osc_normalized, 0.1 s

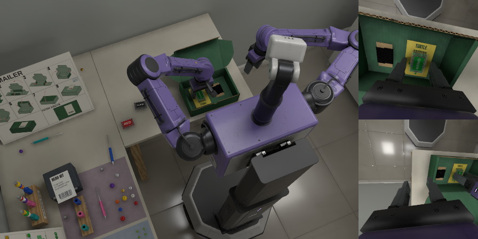R 369 -180 954, -1 14 -99, -25 96 14, 45. L 389 48 841, 0 0 -100, 1 100 0, 57. Base. Camera -304 433 2321, 37 -15 -91, -37 -93 0

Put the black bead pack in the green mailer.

[0.000, 0.000, 0.000, 0.000, 0.000, 0.000, 0.03, 0.002, 0.017, 0.100, 0.000, -0.001, -0.041, -0.22, 0.000, 0.000, 0.000]
